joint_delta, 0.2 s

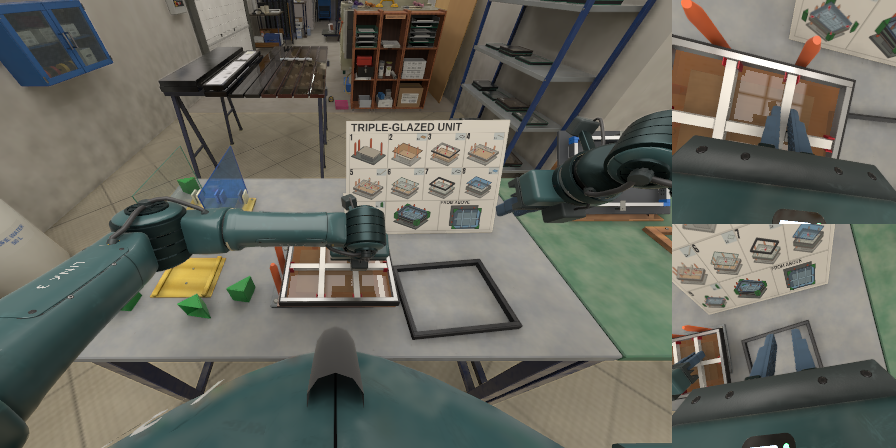R joints 86 81 -79 127 -109 74 48, 449 -328 250, 53 1 -85, 1 -100 -1, 22. L joints 71 8 -91 97 -135 88 90, 460 -45 93, 44 0 -90, 0 -100 0, 11. Torso joints 469. Base. Head 0 45. Camera 111 0 550, 71 0 -71, 0 -100 0

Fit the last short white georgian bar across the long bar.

L501502501502501501499497
